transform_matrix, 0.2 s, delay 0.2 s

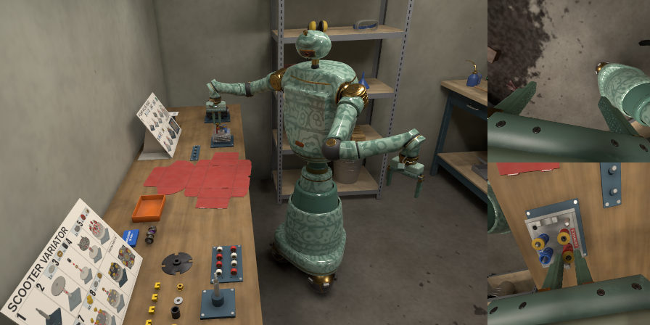R 337 -494 121, 1 1 -100, 82 -57 1, 20. L 154 573 83, 0 0 -100, 0 -100 0, 110. Base. Camera 1354 1134 832, -53 -72 -46, -79 61 -4
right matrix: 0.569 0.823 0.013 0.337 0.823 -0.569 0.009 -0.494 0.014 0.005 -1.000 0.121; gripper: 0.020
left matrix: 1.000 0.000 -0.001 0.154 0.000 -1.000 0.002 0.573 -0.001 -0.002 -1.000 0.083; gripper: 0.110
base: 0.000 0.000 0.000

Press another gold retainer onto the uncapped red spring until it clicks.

right matrix: 0.569 0.823 0.013 0.337 0.823 -0.569 0.008 -0.493 0.014 0.006 -1.000 0.107; gripper: 0.000
